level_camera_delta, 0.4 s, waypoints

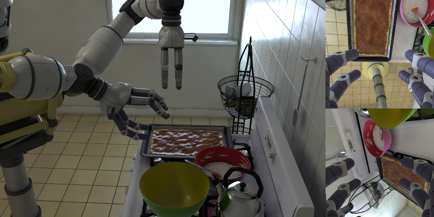R -47 746 1248, 79 61 9, -61 78 15, 114, tips 29 -75 235, 29 65 235, -29 65 235, -29 -65 235. L 33 659 1467, 0 99 -15, 0 -15 -99, 113, tips 29 75 235, 29 -64 235, -29 -64 235, -29 64 235. Camera 1038, 0 48 88, 100 1 0

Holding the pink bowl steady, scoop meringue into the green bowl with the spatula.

R513523498500500500466t500517500i500481500m500481500r500519500 L563546465492489497467t500483500i500519500m500519500r500481500
